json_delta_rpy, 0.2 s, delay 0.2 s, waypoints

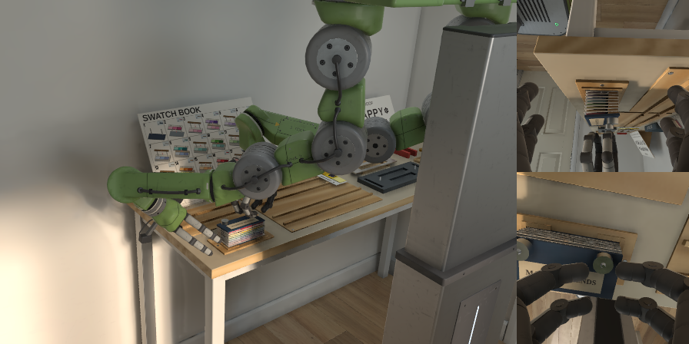R 417 130 64, -7 -1 -100, 23 -97 -1, 22, tips 18 -19 131, 18 19 131, -18 19 131, -18 -18 131. L 410 310 59, 2 -71 -70, 100 3 0, 126, tips 19 72 147, 18 -72 147, -18 -71 147, -18 71 147. Base. Camera -591 863 711, 74 -55 -39, -58 -82 4

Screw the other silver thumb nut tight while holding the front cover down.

{"right": {"position": {"x": 7.8, "y": -13.0, "z": -1.0}, "rotation": {"roll": -0.5, "pitch": 0.0, "yaw": 42.4}, "thumb": {"thumb_x": -0.1, "thumb_y": 0.0, "thumb_z": 0.0}, "index": {"index_x": 0.0, "index_y": -0.1, "index_z": 0.1}, "middle": {"middle_x": 0.0, "middle_y": 0.3, "middle_z": 0.5}, "ring": {"ring_x": 0.0, "ring_y": 0.1, "ring_z": 0.1}}, "left": {"position": {"x": 0.2, "y": 0.2, "z": -0.2}, "rotation": {"roll": -0.8, "pitch": -0.1, "yaw": -0.1}, "index": {"index_x": 0.0, "index_y": 0.1, "index_z": 0.1}, "middle": {"middle_x": 0.0, "middle_y": 0.3, "middle_z": 0.1}, "ring": {"ring_x": 0.0, "ring_y": -0.1, "ring_z": 0.1}}, "base": {"forward": 0.1, "left": 0.0, "turn_left": 0.0}}
